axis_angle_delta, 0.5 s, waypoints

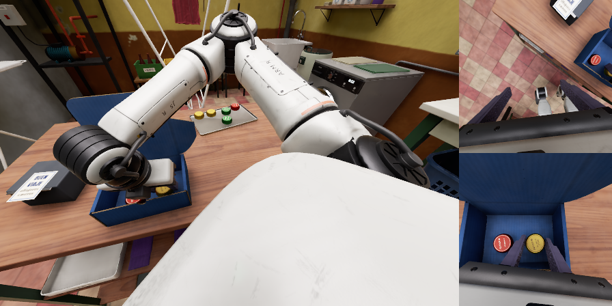R 411 -183 842, 28 -33 -90, -76 -65 0, 50. L 441 155 1000, 0 0 -100, 0 -100 0, 128. Base. Head -57 43. Camera 115 -70 1214, 40 -61 -68, -84 -54 0

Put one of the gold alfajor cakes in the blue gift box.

right position: 0.0 0.0 -1.7; rotation: 0.86 -0.43 0.26 0.1; gripper: 6.6
left position: 0.0 0.0 0.0
base: 0.0 0.0 0.0
